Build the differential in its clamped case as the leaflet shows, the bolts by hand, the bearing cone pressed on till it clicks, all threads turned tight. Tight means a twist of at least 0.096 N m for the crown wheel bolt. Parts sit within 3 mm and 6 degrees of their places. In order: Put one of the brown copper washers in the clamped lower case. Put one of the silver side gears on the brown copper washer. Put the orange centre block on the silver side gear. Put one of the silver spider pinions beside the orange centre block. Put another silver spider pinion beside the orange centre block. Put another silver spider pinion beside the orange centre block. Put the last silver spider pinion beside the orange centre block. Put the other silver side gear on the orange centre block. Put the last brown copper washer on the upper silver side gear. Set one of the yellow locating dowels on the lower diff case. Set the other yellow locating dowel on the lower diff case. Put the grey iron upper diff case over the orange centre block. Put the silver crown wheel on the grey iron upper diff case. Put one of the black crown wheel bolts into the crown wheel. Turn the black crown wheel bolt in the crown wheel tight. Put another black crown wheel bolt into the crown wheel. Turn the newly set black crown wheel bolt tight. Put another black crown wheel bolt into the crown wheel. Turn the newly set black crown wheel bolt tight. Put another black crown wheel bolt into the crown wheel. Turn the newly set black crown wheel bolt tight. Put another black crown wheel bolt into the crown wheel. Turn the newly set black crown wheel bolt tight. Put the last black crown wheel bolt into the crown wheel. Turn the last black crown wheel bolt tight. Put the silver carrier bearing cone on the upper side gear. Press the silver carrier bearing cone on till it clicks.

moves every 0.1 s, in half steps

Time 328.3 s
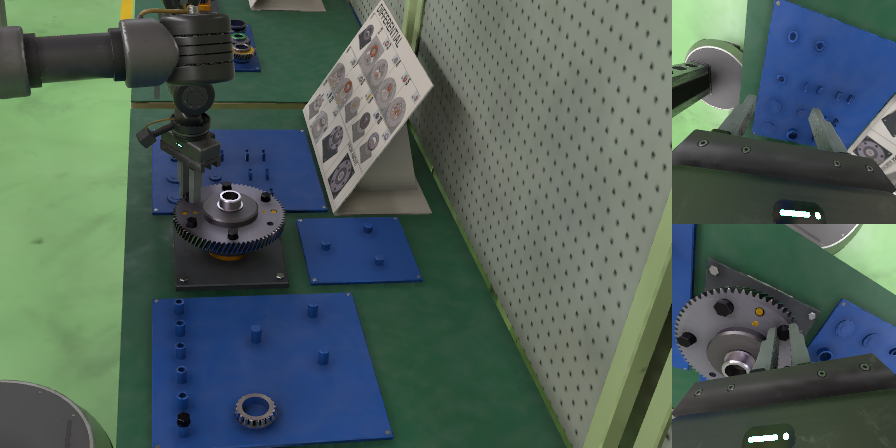C533 R453719605500600500435500576016e462623551 L438705679500600500598500520075e410614727

R501500499499626499500e501506499
R501500499499626499500e500496503
R501500499499626499500e500494503
R501500499500628500500e500496500
R501500499500628500500e499500501 Le501496499
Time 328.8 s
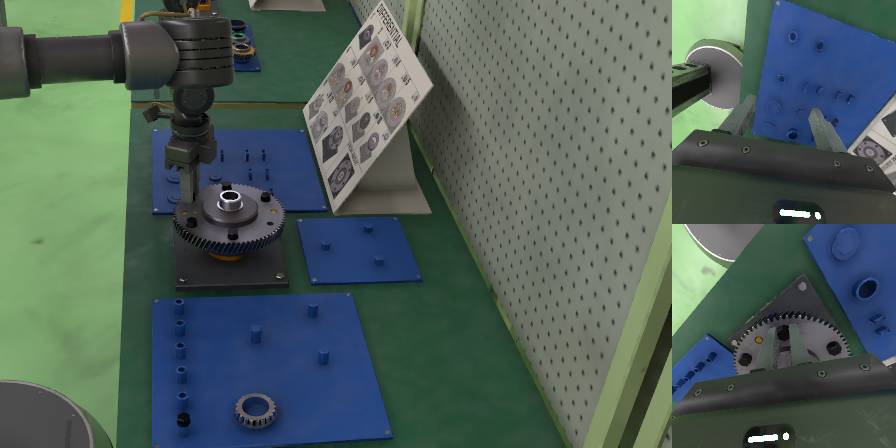C533 R453719605500600500540500592016e463625550 L438705679500600500598500520075e410614727

R501500499499628499500e500498503
R501500499500628500500e499496501
R501500499500626500500e500494500
R501500499500626500500e501502499
R501500499500628500500e500498503 Le501502499
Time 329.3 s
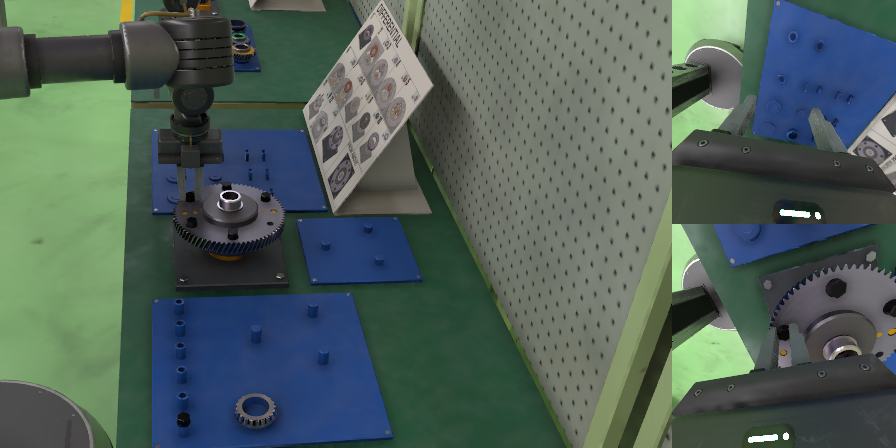C533 R453720605500600500600500504016e463625550 L438705679500600500598500520075e410614727

R501500499500624500500
R501500499500606500500e500508497
R501500499499580501500
R501500499500548500500
R501500499500526500511
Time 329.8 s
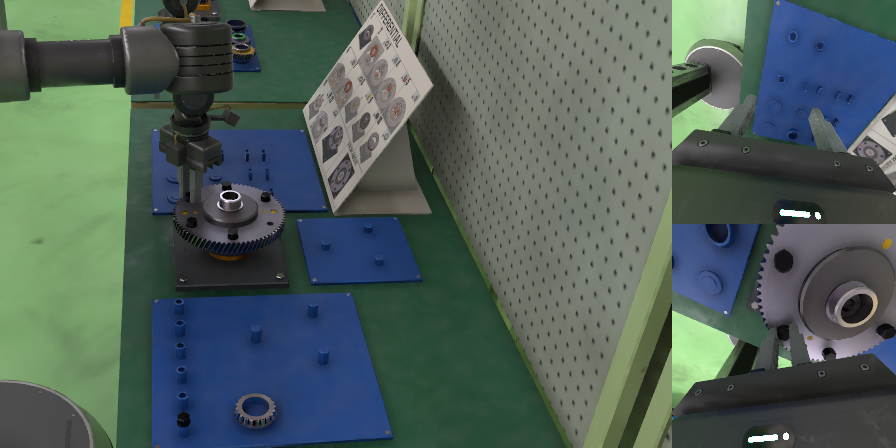C533 R453720605500600500577500437016e463626550 L438705679500600500598500520075e410614727

hold
R499500499
hold
R497500500500492500500
R500500500500450500500
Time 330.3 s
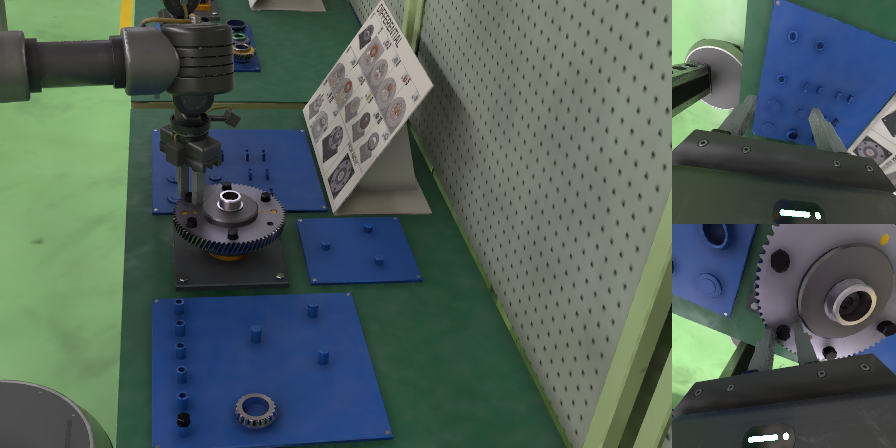C533 R453720605500600500579500438027e463627550 L438705679500600500598500520075e410614727

R500500500500404500500
R500498500500378500500e495468512
R499498501500374500500
R499498501500372500500
R499500499500372500500
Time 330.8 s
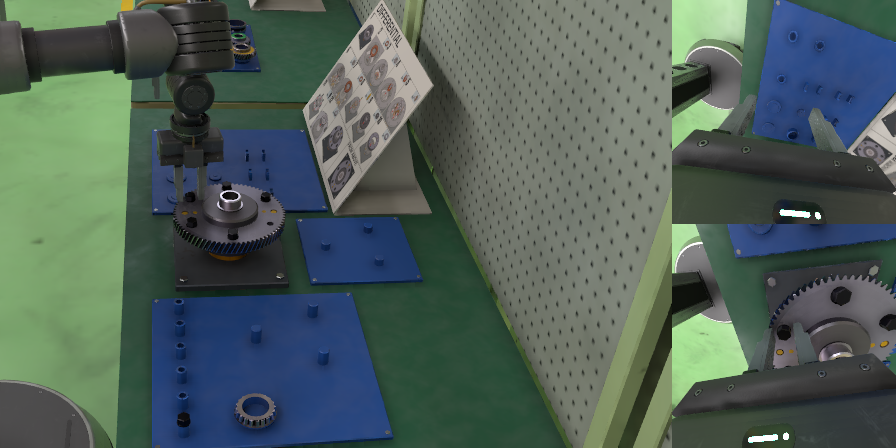C533 R453720605500600500592500539027e462620552 L438705679500600500598500520075e410614727

R501500499500372500500e494470511
R501500499500374500500
R500500500500372500500e491470516
R499498501500374500500
R499498501500372500500e488466519
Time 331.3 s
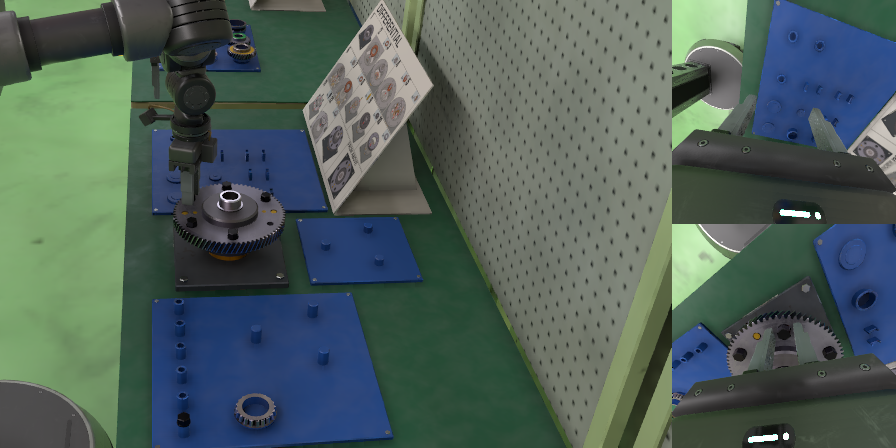C533 R453720605500600500504500600027e460613556 L438705679500600500598500520075e410614727

R500500500500372500500
R501500499500374500500e495488507
R499500499500374500500
R500500500501374501500e502500496
R500498500500372500500e502502496
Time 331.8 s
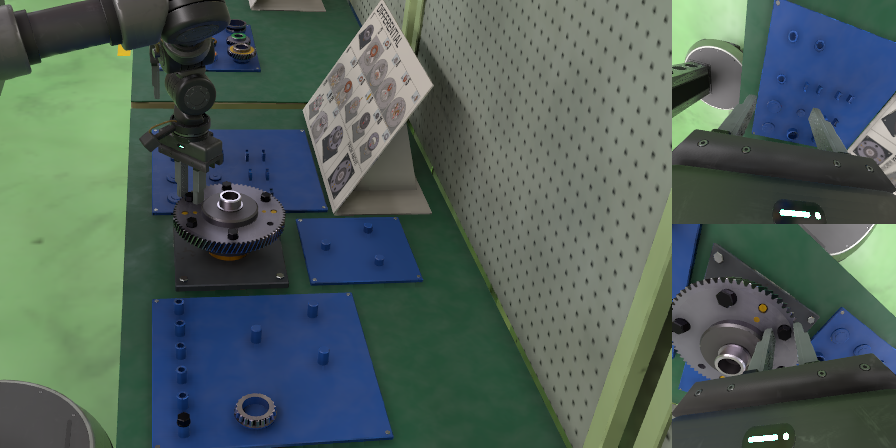C533 R454720605500600500412500547027e458609558 L438705679500600500598500520075e410614727

R500500500500374500500e502502496
R500500500500374500500e500500500
R500500500500374500500e500500500
R499500499500372500500e500500500
R499500499500374500500e500500500
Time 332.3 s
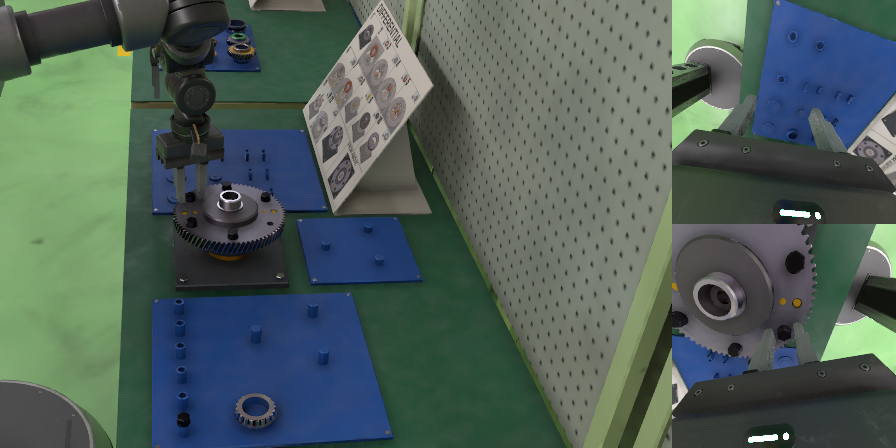C533 R453720605500600500420500440027e458609558 L438705679500600500598500520075e410614727

R500500500500376500500e500502500
R500500500500396500500e501504499
R500500500500420500500
R500498500500452500500
R500500500500476500483
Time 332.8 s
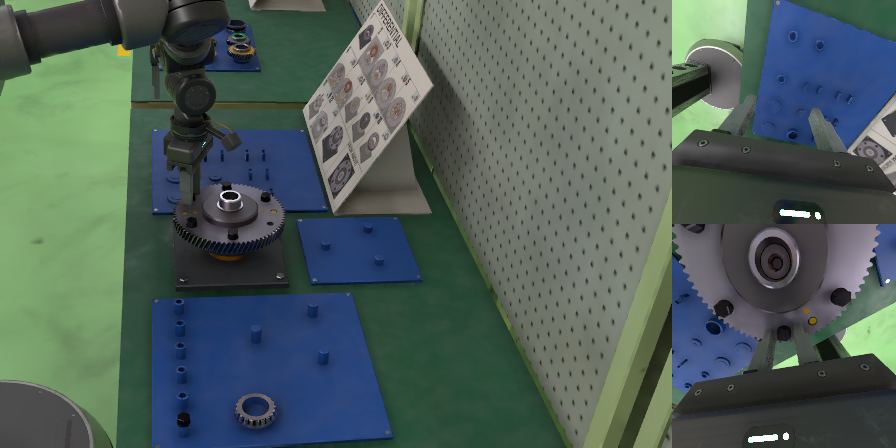C533 R454720605500600500479500402027e458609558 L438705679500600500598500520075e410614727

R499500499500490500500
hold
hold
hold
hold
R500498500499550501493
